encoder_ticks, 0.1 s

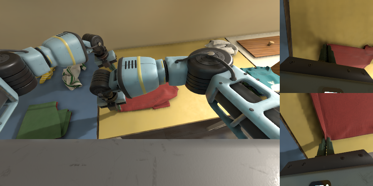R joints 110 -8 -103 82 -97 81 82, 405 111 29, 0 -7 -100, 18 -98 7, 4. L joints 109 23 -97 56 -82 62 41, 669 163 31, 12 -25 -96, 17 -95 27, 3. Torso joints 390. Base. Head 0 58. Camera 189 0 518, 53 0 -85, 0 -100 0
3301,1952,874,2987,949,2971,2984,4,3284,2313,944,2687,1117,2758,2515,3,390,0,0,2048,2048,2708

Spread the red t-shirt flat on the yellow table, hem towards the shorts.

3296,1936,865,2967,947,2977,2982,6,3276,2307,945,2670,1119,2759,2497,6,390,0,0,2048,2048,2707
